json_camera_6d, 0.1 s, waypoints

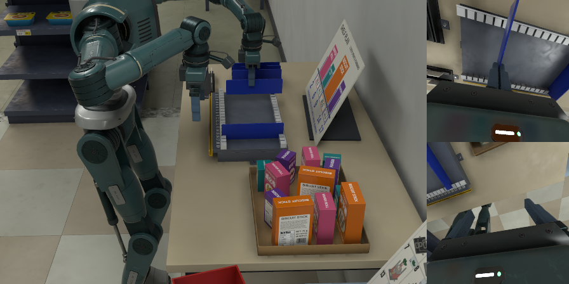R -39 -96 1502, 3 86 51, -8 51 -86, 110. L 129 -205 1927, 2 85 52, 1 52 -85, 2. Base. Camera 1797, -3 -86 -51
{"right": {"position": [-0.039, -0.096, 1.502], "rotation": [0.997, 0.019, -0.081, -0.079, 0.511, -0.856], "gripper": 0.110}, "left": {"position": [0.129, -0.205, 1.927], "rotation": [1.000, -0.020, -0.005, 0.007, 0.520, -0.854], "gripper": 0.002}, "base": [0.000, 0.000, 0.000]}

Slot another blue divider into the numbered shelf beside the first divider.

{"right": {"position": [-0.039, -0.095, 1.502], "rotation": [0.997, 0.019, -0.081, -0.079, 0.512, -0.855], "gripper": 0.110}, "left": {"position": [0.122, -0.173, 1.874], "rotation": [1.000, -0.028, 0.001, 0.015, 0.522, -0.853], "gripper": 0.000}, "base": [0.000, 0.000, 0.001]}
